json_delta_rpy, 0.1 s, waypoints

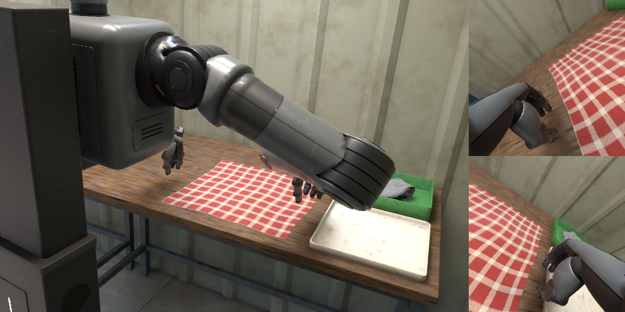R 471 -295 91, 0 0 -100, 99 -15 0, 35, tips 17 21 123, 26 73 124, 6 73 125, -15 73 121. L 429 116 74, -2 0 -100, -98 -22 2, 34, tips 17 -22 123, 26 -72 125, 6 -73 125, -15 -73 121. Base. Camera -494 -617 587, 81 45 -37, 51 -86 6

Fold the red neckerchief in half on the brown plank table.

{"right": {"position": {"x": -53.9, "y": 25.9, "z": -31.9}, "rotation": {"roll": 0.1, "pitch": 0.4, "yaw": 13.1}, "grip": 0.36, "thumb": {"thumb_x": 0.1, "thumb_y": 0.0, "thumb_z": -0.2}, "index": {"index_x": -0.2, "index_y": 0.1, "index_z": 0.0}, "ring": {"ring_x": -0.1, "ring_y": 0.0, "ring_z": 0.0}}, "left": {"position": {"x": -46.6, "y": -41.9, "z": -18.8}, "rotation": {"roll": -0.5, "pitch": 0.1, "yaw": -4.1}, "grip": 0.38, "thumb": {"thumb_x": 0.0, "thumb_y": 1.5, "thumb_z": 0.3}, "index": {"index_x": 0.0, "index_y": -0.4, "index_z": 0.1}, "middle": {"middle_x": 0.0, "middle_y": -0.5, "middle_z": 0.1}, "ring": {"ring_x": -0.4, "ring_y": 0.2, "ring_z": 0.0}}}
